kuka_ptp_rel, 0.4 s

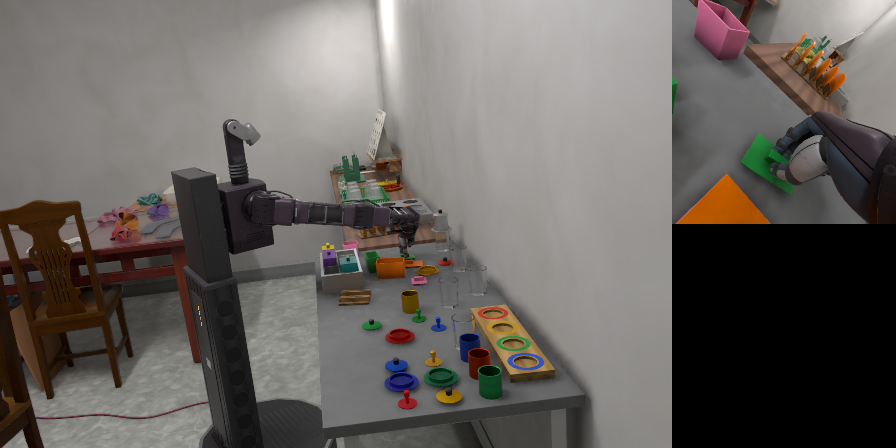R joints 77 24 -95 46 122 -48 -57, 633 -88 22, 1 3 -100, 43 90 3, 8, tips 12 27 105, 21 47 106, 5 48 105, -8 34 54, -18 32 49. Torso joints 625. Base. Camera -602 -1919 752, 45 86 -25, 87 -48 -11

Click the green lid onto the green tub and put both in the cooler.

PTP_REL {A1 0.98, A2 0.61, A3 -0.13, A4 1.32, A5 -0.40, A6 -0.32, A7 1.25}
GRIP(0.0)
SET_thumb({thumb_x 0.5, thumb_y 1.9, thumb_z -0.7})
SET_index({index_x -0.5, index_y -1.0, index_z -0.7})
SET_middle({middle_x -0.7, middle_y -2.3, middle_z -0.9})
SET_ring({ring_x 0.1, ring_y -0.1, ring_z -2.2})
SET_little({little_x 0.3, little_y 0.0, little_z -2.0})
